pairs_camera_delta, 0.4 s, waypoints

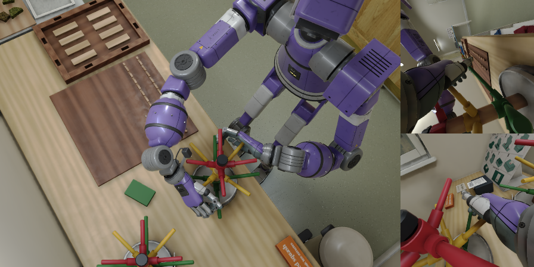R 42 179 1152, 69 7 72, 15 96 -24, 0, tips 64 95 79, 23 80 105, 4 84 111, -13 78 106. L 66 65 1204, -90 39 16, 32 88 -35, 0, tips 65 -96 80, 23 -81 105, 5 -84 111, -13 -78 106. Base. Camera 1266, 6 -40 -92

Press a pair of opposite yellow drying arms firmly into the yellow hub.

R: position x=-18 y=+6 z=-37 rotation rx=-3.4 ry=-4.9 rz=+3.3 thumb thumb_x=+0 thumb_y=+1 thumb_z=+0 index index_x=+0 index_y=+0 index_z=+0 middle middle_x=+0 middle_y=+1 middle_z=+1 ring ring_x=+0 ring_y=+0 ring_z=+0 | L: position x=+29 y=-4 z=+15 rotation rx=-0.9 ry=+4.5 rz=+4.4 thumb thumb_x=+0 thumb_y=+0 thumb_z=-1 index index_x=+0 index_y=+0 index_z=+0 middle middle_x=+0 middle_y=-1 middle_z=+1 ring ring_x=+0 ring_y=+0 ring_z=+0 | base forward=+0 left=+0 turn_left=+0.0
